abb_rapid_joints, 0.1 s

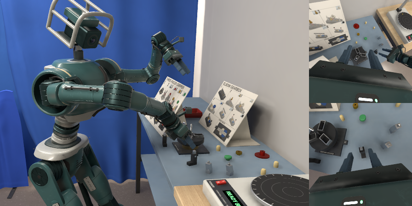R joints 98 22 -113 102 -120 38 53, 516 39 100, 45 46 -76, 72 -70 0, 46. L joints 75 62 -29 124 -102 102 41, 443 278 371, 69 -12 -71, -17 -99 1, 50. Torso joints 407. Base. Camera 718 -1235 580, -26 94 -23, 96 28 3
T_ROB_R: MoveAbsJ [98.0,21.7,-112.9,101.6,-119.7,38.3,52.6], vmax, fine, tool0;
T_ROB_R: g_MoveTo 46.0;
T_ROB_L: MoveAbsJ [75.2,61.8,-28.7,124.4,-102.4,102.3,40.5], vmax, fine, tool0;
T_ROB_L: g_MoveTo 50.0;
Set_torso [406.6];
Set_base [0.0,0.0,0.0];

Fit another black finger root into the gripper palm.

T_ROB_R: MoveAbsJ [96.6,21.4,-113.4,100.4,-121.0,37.8,52.6], vmax, fine, tool0;
T_ROB_L: MoveAbsJ [74.7,62.2,-28.8,124.8,-102.6,101.8,40.6], vmax, fine, tool0;
Set_torso [409.7];
Set_base [0.0,0.2,0.0];
